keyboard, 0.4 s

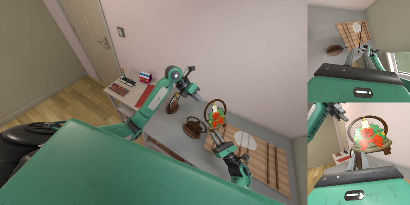R 358 603 222, -39 -17 91, 92 -6 38, 17. L 244 436 345, 74 63 -25, 24 -59 -77, 28. Base. Camera 829, 0 80 60, 100 0 0

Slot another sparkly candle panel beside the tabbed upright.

R> a20 r7 w8 i3 q2 x17 L> d6 s3 k1 q3 j1
